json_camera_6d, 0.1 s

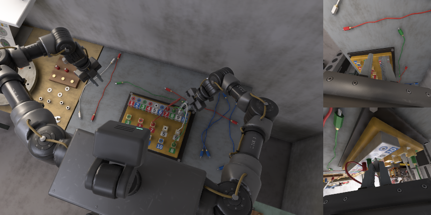R 102 13 1183, -64 52 57, 45 85 -28, 13. L -309 -126 1147, 26 48 83, 69 -70 19, 21. Base. Camera 1238, -4 -30 -95
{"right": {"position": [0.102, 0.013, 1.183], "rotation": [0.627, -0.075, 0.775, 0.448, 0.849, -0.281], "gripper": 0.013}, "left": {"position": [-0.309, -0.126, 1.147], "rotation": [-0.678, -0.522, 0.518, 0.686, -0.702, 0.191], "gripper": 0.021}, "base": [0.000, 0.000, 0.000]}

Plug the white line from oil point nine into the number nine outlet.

{"right": {"position": [0.102, 0.013, 1.185], "rotation": [0.628, -0.075, 0.775, 0.449, 0.848, -0.281], "gripper": 0.000}, "left": {"position": [-0.310, -0.126, 1.147], "rotation": [-0.678, -0.522, 0.518, 0.686, -0.702, 0.191], "gripper": 0.021}, "base": [0.000, 0.000, 0.000]}
